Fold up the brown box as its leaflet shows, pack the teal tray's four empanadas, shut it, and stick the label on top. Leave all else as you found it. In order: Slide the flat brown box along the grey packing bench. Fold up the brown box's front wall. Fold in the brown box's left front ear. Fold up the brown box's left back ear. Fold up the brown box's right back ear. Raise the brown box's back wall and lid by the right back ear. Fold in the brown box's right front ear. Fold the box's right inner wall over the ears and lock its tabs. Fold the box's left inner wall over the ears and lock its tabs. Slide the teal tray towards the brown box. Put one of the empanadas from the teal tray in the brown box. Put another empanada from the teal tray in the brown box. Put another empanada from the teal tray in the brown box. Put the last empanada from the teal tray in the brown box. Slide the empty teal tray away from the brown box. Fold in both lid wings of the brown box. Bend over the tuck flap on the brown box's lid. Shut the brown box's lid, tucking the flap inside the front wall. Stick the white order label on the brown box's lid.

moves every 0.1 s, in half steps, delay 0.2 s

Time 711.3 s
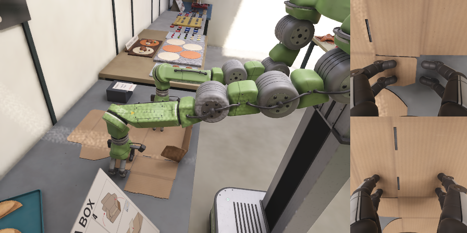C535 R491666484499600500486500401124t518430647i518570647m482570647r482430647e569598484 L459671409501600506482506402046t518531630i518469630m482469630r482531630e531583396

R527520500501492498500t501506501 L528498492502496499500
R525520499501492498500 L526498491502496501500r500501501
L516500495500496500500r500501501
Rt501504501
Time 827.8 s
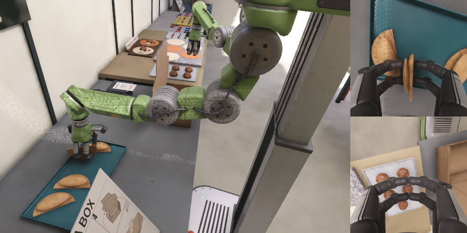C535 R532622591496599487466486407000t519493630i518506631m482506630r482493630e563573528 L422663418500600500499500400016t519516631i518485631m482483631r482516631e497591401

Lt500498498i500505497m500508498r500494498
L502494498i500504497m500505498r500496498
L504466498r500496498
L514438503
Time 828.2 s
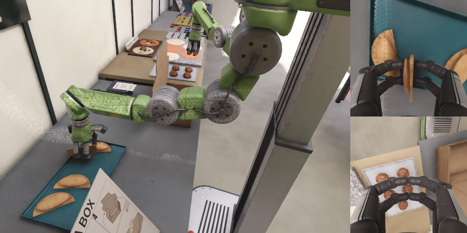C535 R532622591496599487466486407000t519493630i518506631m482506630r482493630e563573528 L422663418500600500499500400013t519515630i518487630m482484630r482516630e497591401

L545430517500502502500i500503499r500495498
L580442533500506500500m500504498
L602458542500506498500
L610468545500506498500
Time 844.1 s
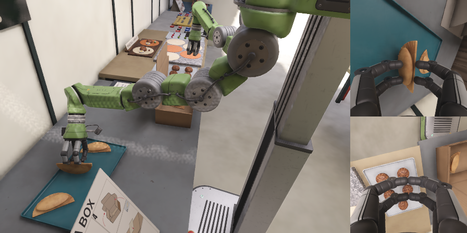C535 R532622591496599487466486407000t519493630i518506631m482506630r482493630e563573528 L418657397504579439505439421022t519520630i518481629m482481629r482519629e485584411

L505504490536500502500
L503504490540500502500
L503506490540500502500m500499500
L500508492540500502500t500499500m500501500r500499500
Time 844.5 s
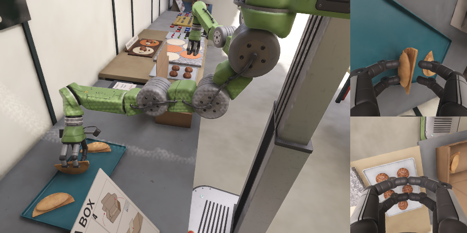C535 R532622591496599487466486407000t519493630i518506631m482506630r482493630e563573528 L418658396503588452506452413034t519525630i518475631m482475630r482525631e489586405

L500512492540500502500m500501500
L500512494538500502500t500497500i500502500m500503500r500497500
L502514498536500502500t500497499i500503499m500503499r500497498
L502514502532500502500t500497499i500505498m500504498r500496498
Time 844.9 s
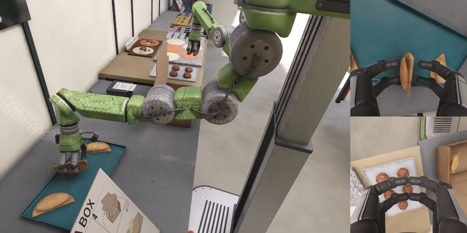C535 R532622591496599487466486407000t519493630i518506631m482506630r482493630e563573528 L418660395501598482506482402034t519525631i518475631m482475630r482525631e493588397

L502508502522500501500t500497499i500505498m500504498r500495498
L502504504i500504499m500504499
L502500506t500498500i500503500
L502500506t500498500i500503500m500503500r500497500
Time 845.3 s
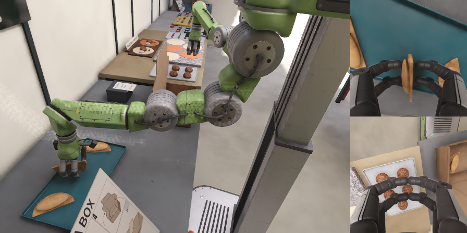C535 R532622591496599487466486407000t519493630i518506631m482506630r482493630e563573528 L418663396500600500506500400025t519521629i518480629m482479629r482520629e495590392

Lt500497500i500503500m500503500
Lm500503500r500497500
Lt500497500i500503500m500503500r500497500
Lm500503499r500497499
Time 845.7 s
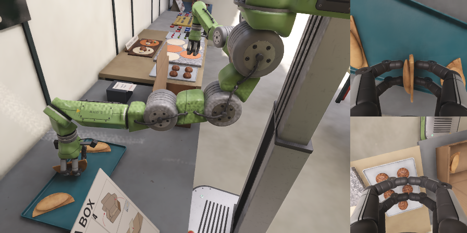C535 R532622591496599487466486407000t519493630i518506631m482506630r482493630e563573528 L418663398501600500506500400019t519518630i518483629m482482629r482517629e494590392

Lt500497499i500503499m500504499r500496499
L500500500i500503499
hold
Lt500499500
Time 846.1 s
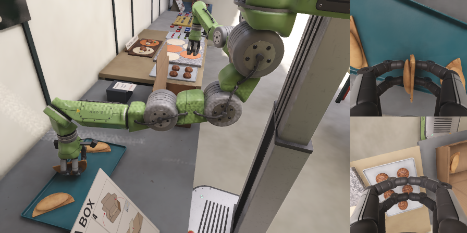C535 R532622591496599487466486407000t519493630i518506631m482506630r482493630e563573528 L418663397501600500506500400015t519516629i518485629m482484629r482516629e495590392

L502490498
L506462502
L515438513
L544436541500504502500
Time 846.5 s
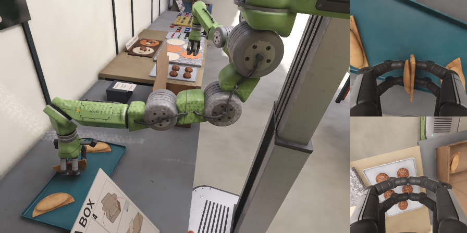C535 R532622591496599487466486407000t519493630i518506631m482506630r482493630e563573528 L418662398501600500506500400014t519515629i518486629m482484629r482516629e494590392

L572450566500508500500
L587468583500510498500i500501500r500496498
L589476587500510498500e567512524
L589484587500508498500
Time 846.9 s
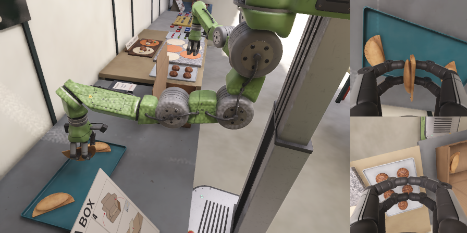C535 R532622591496599487466486407000t519493630i518506631m482506630r482493630e563573528 L428650407499600500503500400014t519515629i518486629m482484629r482516630e503588395

L589484585500508498500
L593484582502510498500
L598482576502510498500
L607482560502510498500e566506498
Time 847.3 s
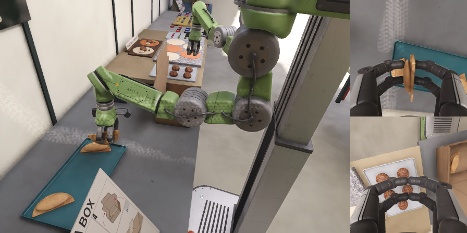C535 R532622591496599487466486407000t519493630i518506631m482506630r482493630e563573528 L446647425499600499497499400014t519515630i518486629m482484629r482516629e517590399

L615482547500508498500
L622484531500508498500
L623482525502508496500
L618484531502508496500
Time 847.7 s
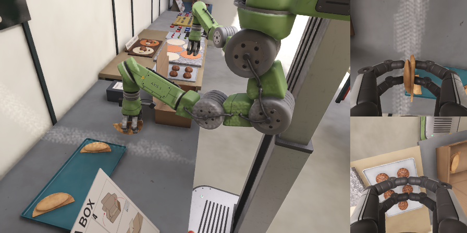C535 R532622591496599487466486407000t519493630i518506631m482506630r482493630e563573528 L464644436499600500491500400014t519515630i518486629m482484629r482516629e532591398

L611484549
L598486570500504498500
L583488587
L566490602508500496500
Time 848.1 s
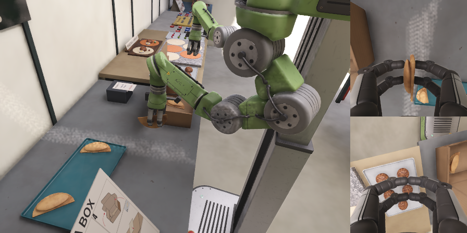C535 R533622591496599487466486407000t519493630i518506631m482506630r482493630e563573528 L488640443499600500486500401014t519515630i518486629m482484629r482516629e545590392

L552492611514500495500
L535494616518500495500
L525496620520500495500
L521498621522500495500
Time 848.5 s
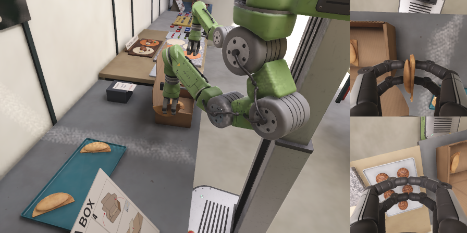C535 R532622591496599487466486407000t519493630i518506631m482506630r482493630e563573528 L502638463500600504486504401014t519515630i518486629m482484629r482516629e543589397

L521496621522500497500
L519496621522500497500
L519496621522500497500
Rm500499499 L519496621522500497500
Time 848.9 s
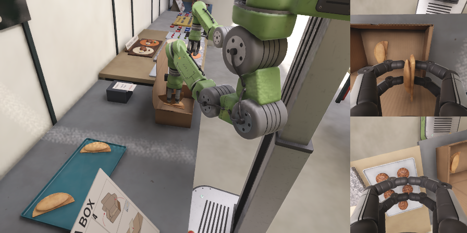C535 R532622591496599487466487407000t519493630i518506631m482506630r482493630e563573528 L507638491503598518486518403014t519515630i518486629m482484629r482516629e538590409

L519496617522500497500
L518496605522500499500
Rm500498499 L515502587520500499500
L511528551516500499500
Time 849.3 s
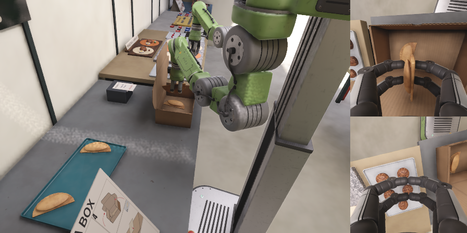C535 R532622591496599487466487407000t519493630i518506631m482507630r482493630e563573528 L510638516505595531486531406014t519515630i518486629m482484629r482516629e535589423

L505554520516500499500
L502572502516500499500
L500570500516500499500
L500562500514500499500
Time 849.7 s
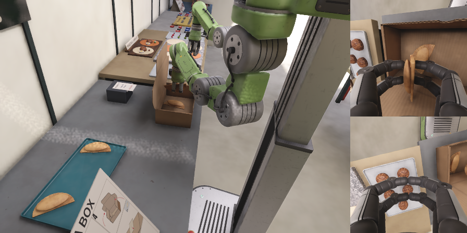C535 R532622591496599487466486407000t519493630i518506631m482506630r482493630e563573528 L512645526506591541487541410014t519515630i518486629m482484629r482516629e534592428

L500550502510500499500
L502538502508500498500
L502526500i500502499
L502512498504500500500
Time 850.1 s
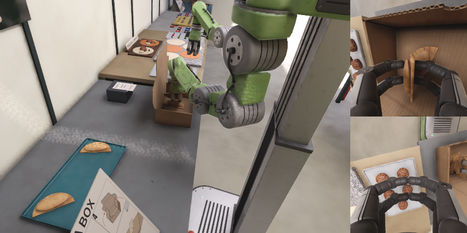C535 R532622591496599487466486407000t519493630i518506631m482506630r482493630e563573528 L512657527507588548487548413014t519515630i518486629m482484629r482516629e535598425

hold
hold
Rm500497499
hold
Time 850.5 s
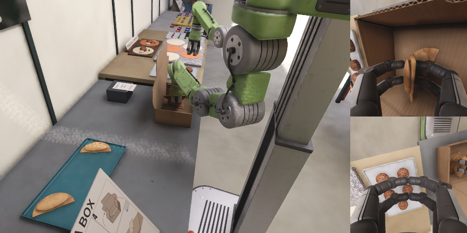C535 R532622591496599487466486407000t519493630i518506631m482506630r482493630e563573528 L512659527507587550487550414014t519515630i518486629m482484629r482516629e535600424

L500500496
L500502494
L500504494
L500504494498500500500i500501500r500497499
Rm500498499 L500506494i500500501m500501500r500499500
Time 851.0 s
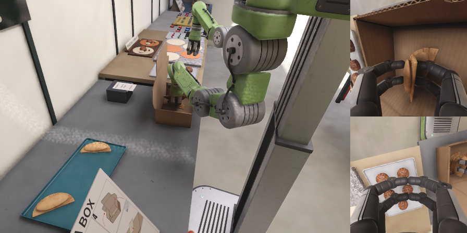C535 R532622591496599487466486407000t519493630i518506631m482506630r482493630e563573528 L512660527507586550487550415013t519515630i518486629m482484629r482516629e535600423

L500506494t500501500i500499500m500499500r500501500
L500506492t500502500i500498500m500499500
L500504492t500501500i500499500m500501500r500500499
L500504492i500499500m500500501r500500499
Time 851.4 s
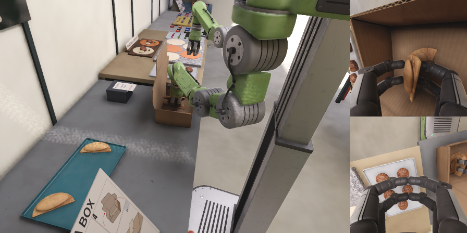C535 R532622591496599487466486407000t519493630i518506631m482506630r482493630e563573528 L512661526508587549487549414014t519516630i518486629m482483629r482517630e535600423

L500504492498500500500t500502500i500497500m500498500r500502499
L500506492t500508500i500492500m500493500r500507499
L498504492496500502500t500505500i500496501m500496500r500504500
L499506488496500502500t500508501i500492501m500491501r500508501
